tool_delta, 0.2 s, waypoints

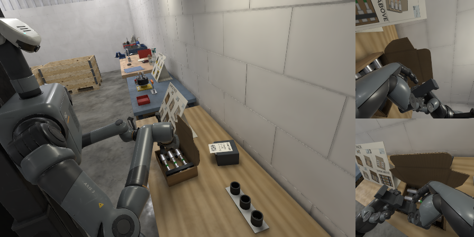R -139 544 755, -62 63 47, 79 47 40, 9, tips 17 28 123, 25 62 124, 6 45 64, -14 43 57. L -163 521 803, 55 -34 -76, -81 -42 -40, 23, tips 16 -19 124, 26 -73 125, 6 -44 74, -13 -40 66. Base. Camera 1548, -6 48 88, 99 13 0

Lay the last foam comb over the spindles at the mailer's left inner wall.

R500501500500500499491t503512497i499488496m500500500r500500500 L499501514500500500499t500500500i500500500m500500500r500500500 B500500500
